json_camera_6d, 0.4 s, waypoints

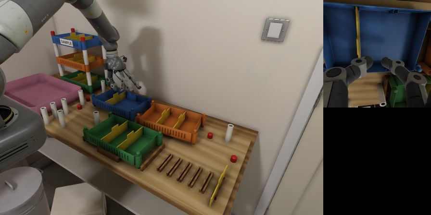R -239 -108 1131, 8 90 44, 84 18 -51, 16, tips 0 -21 176, 30 124 157, 0 18 178, -30 124 157. Camera 1422, 3 -87 -50
{"arm": {"position": [-0.239, -0.108, 1.131], "rotation": [0.538, -0.404, 0.740, 0.840, 0.178, -0.513], "gripper": 0.016, "thumb": [0.000, -0.021, 0.176], "index": [0.030, 0.124, 0.157], "middle": [0.000, 0.018, 0.178], "ring": [-0.030, 0.124, 0.157]}}

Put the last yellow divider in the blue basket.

{"arm": {"position": [-0.149, -0.054, 1.035], "rotation": [0.539, -0.400, 0.742, 0.839, 0.177, -0.514], "gripper": 0.015, "thumb": [0.000, -0.021, 0.176], "index": [0.030, 0.124, 0.158], "middle": [0.000, 0.018, 0.178], "ring": [-0.030, 0.125, 0.157]}}
